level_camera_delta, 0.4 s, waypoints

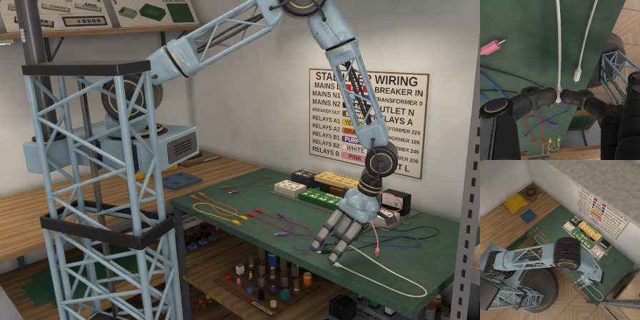R 271 609 1145, -30 94 14, -70 -11 -71, 4, tips 0 -17 158, 30 110 169, 0 10 160, -30 109 169. Camera 1505, -1 29 96, 100 5 0

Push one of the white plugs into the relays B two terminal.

R510456539498484497496t500509495i500492504m500487492r500497502
